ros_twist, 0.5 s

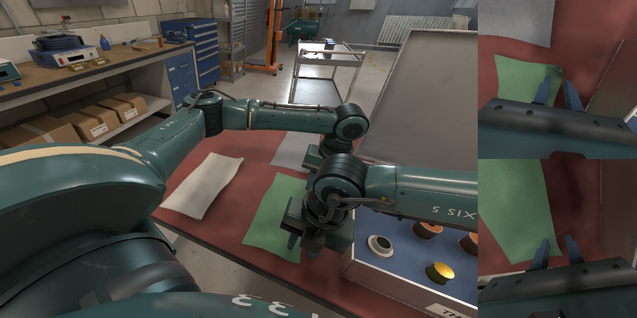R 322 93 13, -1 5 -100, 31 -95 -6, 31. L 498 148 14, -2 6 -100, 30 -95 -6, 27. Base. Head 43 40. Camera 91 57 419, 56 52 -64, 68 -73 0

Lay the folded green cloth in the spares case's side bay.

right_twist: {linear: {x: -0.005, y: 0.014, z: 0.001}, angular: {x: -0.01, y: 0.00, z: 0.00}}
right_gripper: {position: 0.013}
left_twist: {linear: {x: -0.005, y: 0.014, z: -0.001}, angular: {x: 0.00, y: 0.01, z: 0.01}}
left_gripper: {position: 0.014}
cmd_vel: {linear: {x: 0.000, y: 0.001}, angular: {z: 0.002}}
head: {pan: 0.00, tilt: 0.00}
